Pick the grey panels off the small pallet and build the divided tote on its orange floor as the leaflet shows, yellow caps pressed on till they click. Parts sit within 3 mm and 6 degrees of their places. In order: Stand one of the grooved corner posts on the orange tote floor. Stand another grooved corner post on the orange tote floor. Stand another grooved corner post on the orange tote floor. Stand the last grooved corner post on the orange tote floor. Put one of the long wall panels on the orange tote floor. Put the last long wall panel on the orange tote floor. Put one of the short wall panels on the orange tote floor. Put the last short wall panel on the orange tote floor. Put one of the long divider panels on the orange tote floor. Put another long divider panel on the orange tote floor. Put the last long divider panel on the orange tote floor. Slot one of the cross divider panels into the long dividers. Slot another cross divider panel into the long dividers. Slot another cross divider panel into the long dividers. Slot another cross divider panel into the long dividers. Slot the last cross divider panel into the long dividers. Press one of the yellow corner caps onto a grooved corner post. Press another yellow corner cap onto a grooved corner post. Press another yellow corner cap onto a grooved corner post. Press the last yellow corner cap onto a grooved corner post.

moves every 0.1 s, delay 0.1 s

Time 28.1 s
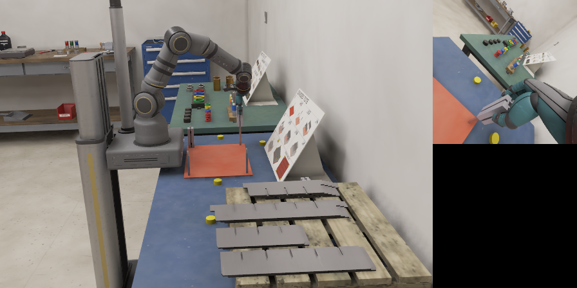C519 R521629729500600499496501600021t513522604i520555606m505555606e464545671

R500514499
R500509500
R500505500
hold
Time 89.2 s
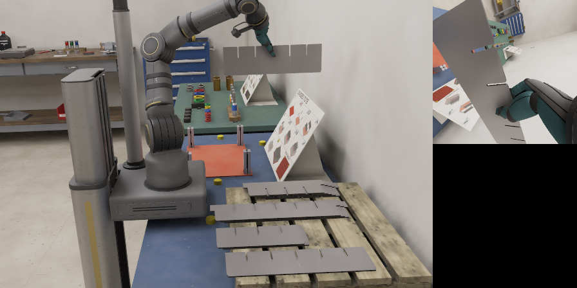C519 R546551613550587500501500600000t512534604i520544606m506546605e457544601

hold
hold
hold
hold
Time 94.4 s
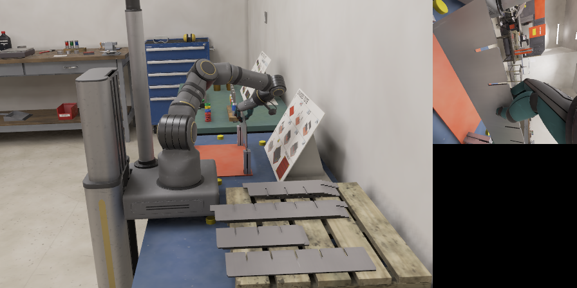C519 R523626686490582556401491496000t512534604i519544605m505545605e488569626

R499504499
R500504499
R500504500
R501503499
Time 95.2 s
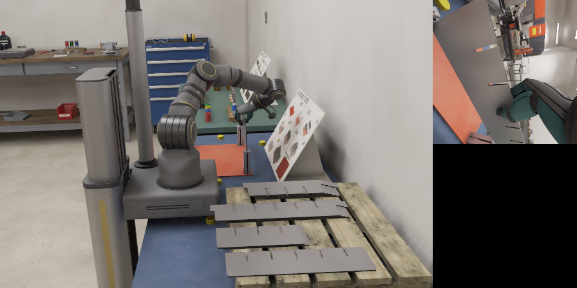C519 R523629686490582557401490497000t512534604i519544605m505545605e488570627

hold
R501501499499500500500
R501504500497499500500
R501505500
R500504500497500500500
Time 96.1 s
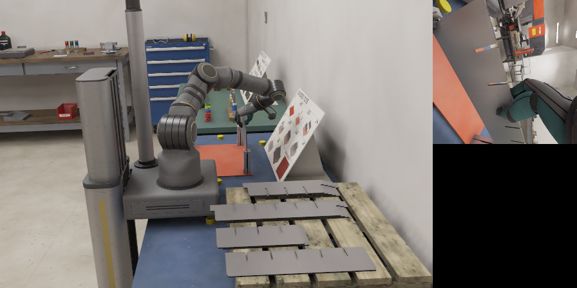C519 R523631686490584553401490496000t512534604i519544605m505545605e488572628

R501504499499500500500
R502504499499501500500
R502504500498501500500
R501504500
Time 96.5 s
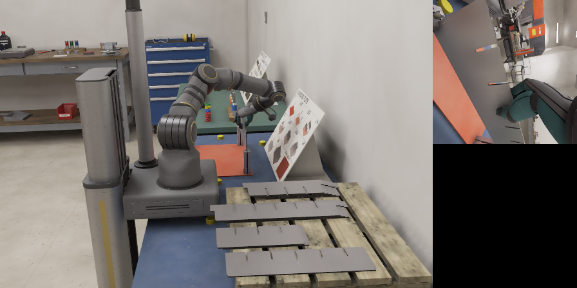C519 R523633687490585552401490497000t512534604i519544605m505545605e489573628

Rt500512496m500494497
R500501499
hold
hold
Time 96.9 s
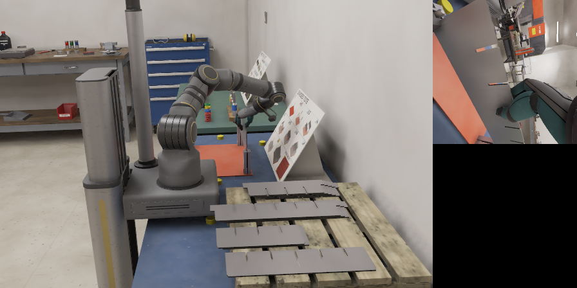C519 R523634687490586551401490497000t511534604i519544605m505545605e489574628

hold
hold
R501506499
R501513499e504504501
R501520499
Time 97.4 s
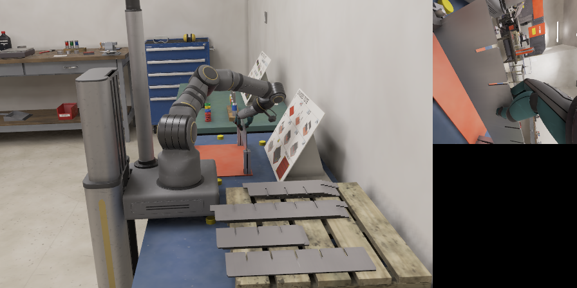C519 R523635687490586551401490497000t511534604i519544605m505545605e489574629

R500523499
R500526499
R500526499
R500525499
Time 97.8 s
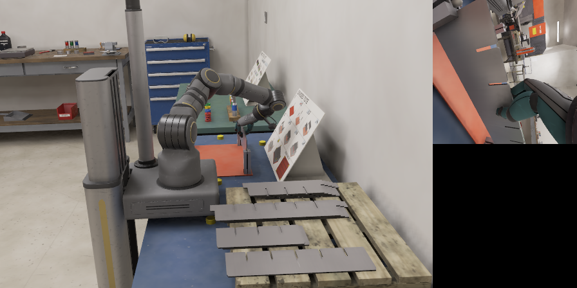C519 R523643687490586551401490497000t511534604i519544605m505545605e490577629

R500523499
R500518499
R501512499t501509497i499495499m500495498
Rt500503499i500498499m500498499
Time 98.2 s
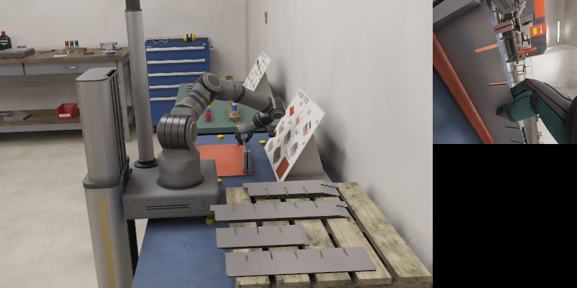C519 R523651687490586551401490497000t511534604i519545605m505545605e491582631

Rt500499500i500501500m500501500
R500500499t500499500m500501500
Rt500498500i500502500m500502500
Rt500498500i500502500m500502500
Rt500494500i500506500m500506500
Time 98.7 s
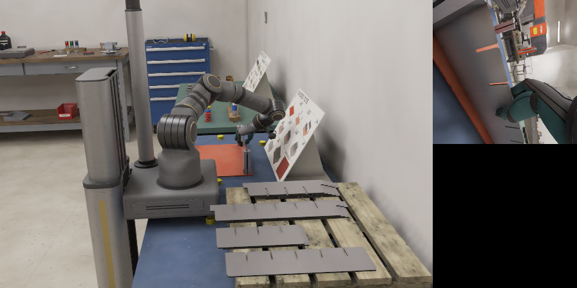C519 R523651687490586551401490497003t511532604i519547605m506548605e491582631

Rt501493500i500507500m500507500
Rt501494500i500506500
hold
Ri501502500
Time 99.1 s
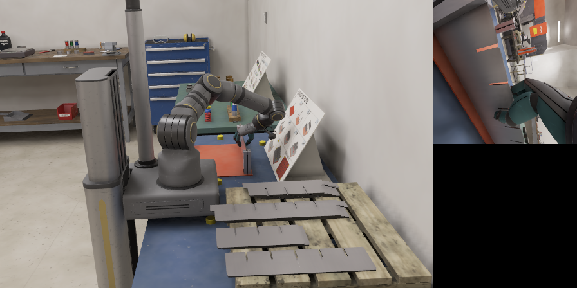C519 R523651687490586551401490497016t512525604i519553605m506554605e491582631

hold
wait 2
R501489499
R500478499
R495463498
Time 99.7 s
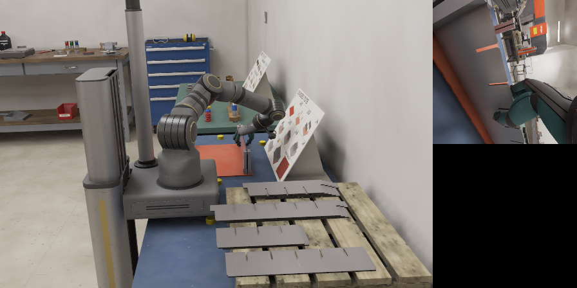C519 R523651687490586551401490497018t512525604i520555605m506555605e491582631

R487453498e485469492
R475447498e476461489
R465446497
R459448497
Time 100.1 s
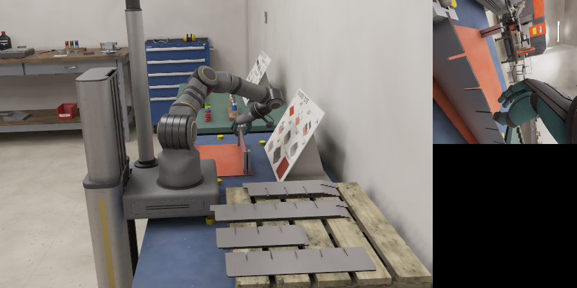C519 R518635687490585551401490497018t512525604i520555605m506555605e484570628

R459452497
R466461497
R475471498
R485482498
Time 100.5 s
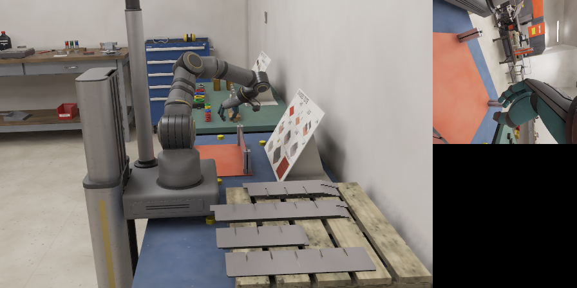C519 R507622686490585551400491497018t512525604i520555605m506555605e475561624

hold
hold
hold
hold
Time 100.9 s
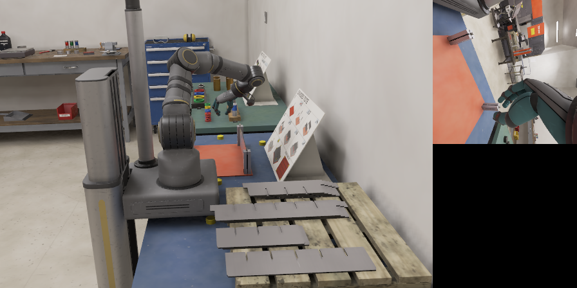C519 R503618686490586551401490497018t512525604i520555605m506555605e473558621

B498500500
B490500500
B479500500
B467500500
B457501500
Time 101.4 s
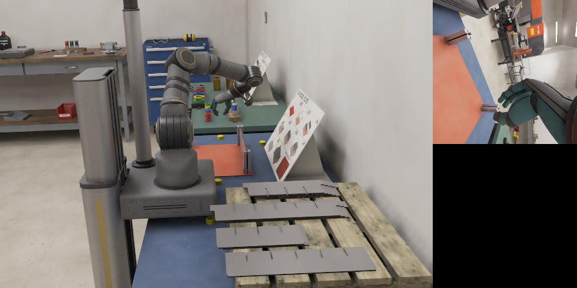C519 R499618686490586551401490497018t512525604i520555605m506555605e469558621

B449501500
B442501500
B436501499
B433501499
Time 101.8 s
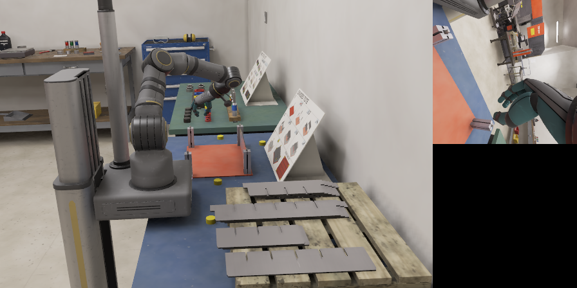C519 R479618685490586551401490497018t512525604i520555605m506555605e448558620

B431501500
B432500500
B434500500
B439501500
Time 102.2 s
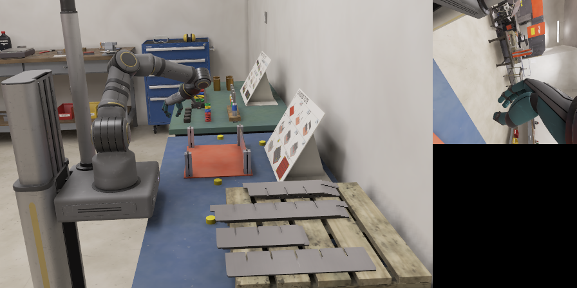C519 R450618683490586551401490497018t512525604i520555605m506555605e420558619

B445501500
R502500500 B453501500
B462500500
B473500500
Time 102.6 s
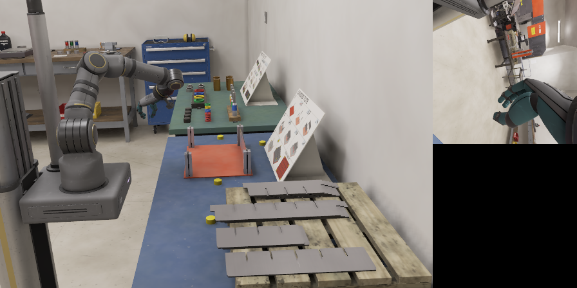C519 R426618682490586551401490497018t512525604i520555605m506555605e396558618

B484500500
B494499500
B499495500
B501487500
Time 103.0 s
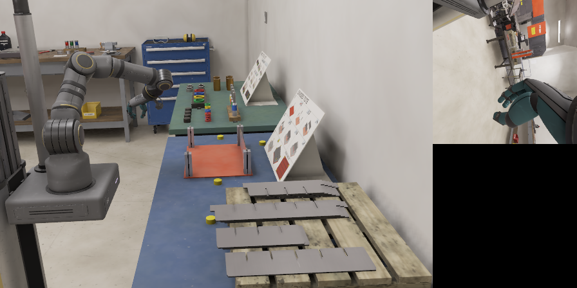C519 R418618682490586551401490497018t512525604i520555605m506555605e388559618

B500479500
B500471500
B500463500
B500456500
